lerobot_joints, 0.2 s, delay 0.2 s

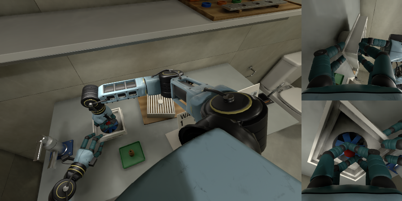R joints 58 32 -75 92 -117 88 139, 471 -114 71, 0 0 -100, -15 99 0, 0, tips 20 -10 132, 19 -1 126, -19 11 132, -19 3 125. L joints -10 10 -25 105 -124 35 -57, 439 -35 68, 53 -78 -34, 20 -28 94, 27, tips 19 22 130, 19 -21 130, -19 -21 130, -19 22 130. Torso joints 811. Base. Head -46 52. Camera 106 -54 644, 43 -45 -79, -72 -70 0
{"right_j1.pos": 58.1, "right_j2.pos": 31.6, "right_j3.pos": -75.0, "right_j4.pos": 92.5, "right_j5.pos": -117.2, "right_j6.pos": 88.3, "right_j7.pos": 139.1, "right_grip.pos": 0, "right_thumb_x.pos": 19.8, "right_thumb_y.pos": -9.5, "right_thumb_z.pos": 131.5, "right_index_x.pos": 18.6, "right_index_y.pos": -1.4, "right_index_z.pos": 125.5, "right_middle_x.pos": -18.6, "right_middle_y.pos": 11.3, "right_middle_z.pos": 132.1, "right_ring_x.pos": -18.6, "right_ring_y.pos": 3.2, "right_ring_z.pos": 124.8, "left_j1.pos": -10.3, "left_j2.pos": 9.9, "left_j3.pos": -25.4, "left_j4.pos": 104.6, "left_j5.pos": -123.7, "left_j6.pos": 34.9, "left_j7.pos": -56.6, "left_grip.pos": 24, "left_thumb_x.pos": 18.6, "left_thumb_y.pos": 22.3, "left_thumb_z.pos": 130.0, "left_index_x.pos": 18.6, "left_index_y.pos": -20.9, "left_index_z.pos": 130.3, "left_middle_x.pos": -18.6, "left_middle_y.pos": -21.1, "left_middle_z.pos": 130.3, "left_ring_x.pos": -18.6, "left_ring_y.pos": 21.5, "left_ring_z.pos": 130.5, "t1.pos": 810.7, "forward.pos": 0.0, "left.pos": 0.0, "turn_left.pos": 0.0, "pan.pos": -45.9, "tilt.pos": 51.7}

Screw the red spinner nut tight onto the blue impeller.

{"right_j1.pos": 59.7, "right_j2.pos": 32.3, "right_j3.pos": -76.8, "right_j4.pos": 92.8, "right_j5.pos": -115.7, "right_j6.pos": 87.3, "right_j7.pos": 121.5, "right_grip.pos": 17, "right_thumb_x.pos": 18.8, "right_thumb_y.pos": -16.5, "right_thumb_z.pos": 130.7, "right_index_x.pos": 18.6, "right_index_y.pos": 19.2, "right_index_z.pos": 131.6, "right_middle_x.pos": -18.6, "right_middle_y.pos": 15.9, "right_middle_z.pos": 131.3, "right_ring_x.pos": -18.6, "right_ring_y.pos": -20.3, "right_ring_z.pos": 131.7, "left_j1.pos": -10.5, "left_j2.pos": 10.1, "left_j3.pos": -25.1, "left_j4.pos": 105.1, "left_j5.pos": -124.4, "left_j6.pos": 35.6, "left_j7.pos": -55.8, "left_grip.pos": 11, "left_thumb_x.pos": 18.1, "left_thumb_y.pos": -6.9, "left_thumb_z.pos": 116.9, "left_index_x.pos": 17.6, "left_index_y.pos": 23.7, "left_index_z.pos": 97.5, "left_middle_x.pos": -19.6, "left_middle_y.pos": 22.9, "left_middle_z.pos": 100.2, "left_ring_x.pos": -19.6, "left_ring_y.pos": -23.5, "left_ring_z.pos": 98.6, "t1.pos": 810.8, "forward.pos": 0.1, "left.pos": 0.1, "turn_left.pos": 0.0, "pan.pos": -45.9, "tilt.pos": 51.7}
